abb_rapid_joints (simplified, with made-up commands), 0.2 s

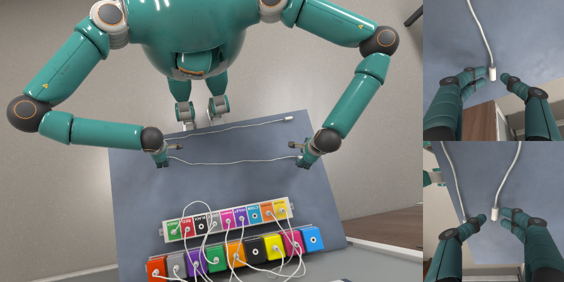R joints 100 68 -95 124 85 -70 80, 386 -191 46, -3 -3 -100, 100 -4 -3, 24, tips 0 -21 145, 12 20 147, -12 20 146. L joints 86 76 -80 101 89 -74 19, 486 323 42, -1 3 -100, -90 43 3, 24, tips 0 21 145, 12 -20 147, -12 -20 146. Torso joints 438. Base. Camera 618 -48 992, -26 5 -97, 18 98 0
T_ROB_R: MoveAbsJ [100.4,68.2,-94.9,124.0,84.8,-69.9,80.4], v10, fine, tool0;
T_ROB_R: g_MoveTo 24.0;
T_ROB_R: Set_thumb [0.0,-21.2,145.3];
T_ROB_R: Set_index [11.5,19.8,146.8];
T_ROB_R: Set_middle [-11.5,20.0,146.3];
T_ROB_L: MoveAbsJ [86.5,76.5,-80.3,100.7,88.6,-73.7,18.5], v10, fine, tool0;
T_ROB_L: g_MoveTo 24.0;
T_ROB_L: Set_thumb [0.0,20.8,145.2];
T_ROB_L: Set_index [11.5,-20.3,146.7];
T_ROB_L: Set_middle [-11.5,-20.2,146.4];
Set_torso [438.2];
Set_base [0.0,0.0,0.0];

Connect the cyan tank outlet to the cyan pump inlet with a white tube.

T_ROB_R: MoveAbsJ [99.2,67.4,-95.3,123.1,83.6,-69.2,81.4], v60, fine, tool0;
T_ROB_R: g_MoveTo 24.3;
T_ROB_R: Set_thumb [0.0,-21.0,145.3];
T_ROB_R: Set_index [11.5,20.4,146.9];
T_ROB_L: MoveAbsJ [85.3,74.9,-80.9,99.4,87.3,-72.8,18.3], v100, fine, tool0;
T_ROB_L: g_MoveTo 24.2;
T_ROB_L: Set_thumb [0.0,20.8,145.3];
T_ROB_L: Set_index [11.5,-21.0,146.8];
T_ROB_L: Set_middle [-11.5,-20.5,146.2];
Set_base [0.1,0.0,0.0];
